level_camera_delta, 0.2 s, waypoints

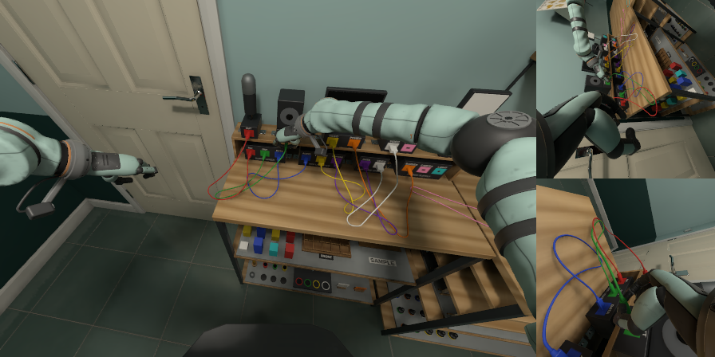R 58 424 511, 8 90 43, -99 1 16, 1, tips 15 29 91, 15 47 92, 6 38 53. L -292 339 297, -17 90 40, -93 -1 -37, 10, tips 14 -23 90, 15 -56 91, 6 -37 62. Base. Head 0 41. Camera 1366, 0 75 66, 100 0 0

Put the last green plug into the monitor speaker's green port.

R500499503501500500499t500504498i501495496m500500500 L500500500500500500501t500500500i500500500m500500500 B500500500
